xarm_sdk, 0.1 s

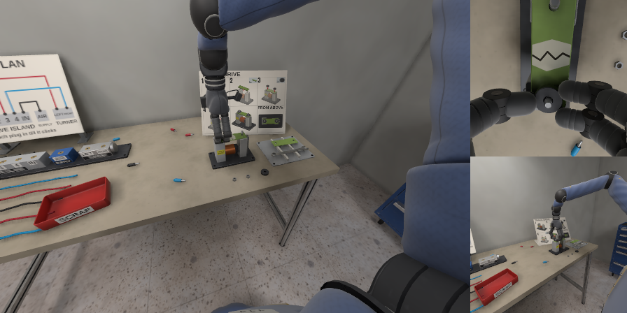R 630 -87 111, 0 0 -100, -100 -5 0, 19, tips 0 -23 158, 15 19 160, -15 18 160. Base. Head -14 40. Camera 138 -25 433, 74 -18 -65, -24 -97 0
arm.set_servo_cartesian([629.6, -87.4, 111.4, -179.9, 0.0, -87.0])
arm.set_gripper_position(108)
arm.move_thumb(0.0, -23.4, 158.1)
arm.move_index(15.2, 18.8, 160.0)
arm.move_middle(-15.2, 17.9, 160.0)
base.move(0.0, 0.0, 0.0)
head.move(-14.1, 39.9)

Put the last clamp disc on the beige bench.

arm.set_servo_cartesian([629.9, -87.1, 126.9, -179.9, 0.1, -87.0])
arm.set_gripper_position(25)
arm.move_thumb(0.0, -20.8, 157.1)
arm.move_index(15.2, 16.6, 159.0)
arm.move_middle(-15.2, 14.4, 158.1)
